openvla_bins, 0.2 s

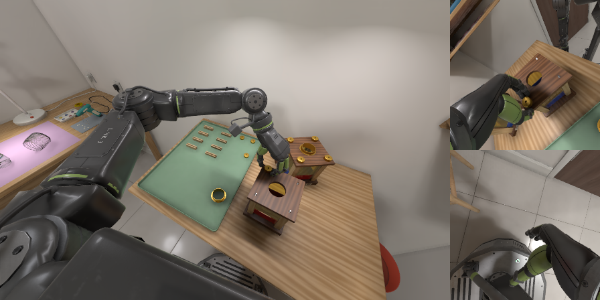R 268 847 554, -37 13 92, 52 85 9, 96, tips 15 -12 123, 21 106 124, 4 106 125, -13 107 122, -28 104 102. L 141 58 496, -2 67 74, -77 -48 42, 30, tips 15 -24 124, 24 -70 126, 6 -70 125, -10 -41 61, -22 -40 55. Base. Head 19 48. Camera 1423, 0 -67 -74

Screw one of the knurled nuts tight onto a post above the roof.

128 128 128 128 128 128 255 128 128 128 128 128 128 128 128 128 128 128 128 128 128 128 128 128 128 128 84 79 79 128 128 128 128 128 128 128 128 128 128 128 130 128 128 129 128 128 128 128 128
